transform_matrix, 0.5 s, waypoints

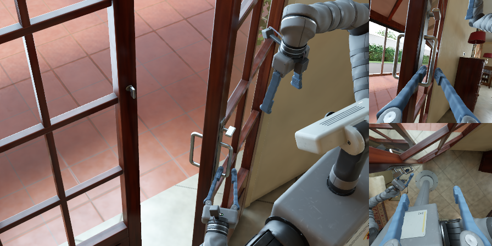R 307 -147 1291, 0 0 -100, 0 -100 0, 124. L 353 -11 1022, 54 -80 26, -83 -55 0, 23. Camera -227 847 2353, 45 -50 -74, -72 -70 4
right matrix: 1.000 -0.002 -0.001 0.307 -0.002 -1.000 0.003 -0.147 -0.001 -0.003 -1.000 1.291; gripper: 0.124
left matrix: -0.138 -0.833 0.536 0.353 0.216 -0.554 -0.804 -0.011 0.967 0.004 0.256 1.022; gripper: 0.023

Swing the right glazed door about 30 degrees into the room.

right matrix: 1.000 -0.002 0.000 0.307 -0.002 -1.000 0.002 -0.147 0.000 -0.002 -1.000 1.291
left matrix: -0.141 -0.834 0.534 0.310 0.212 -0.552 -0.806 0.053 0.967 0.000 0.255 1.002; gripper: 0.065
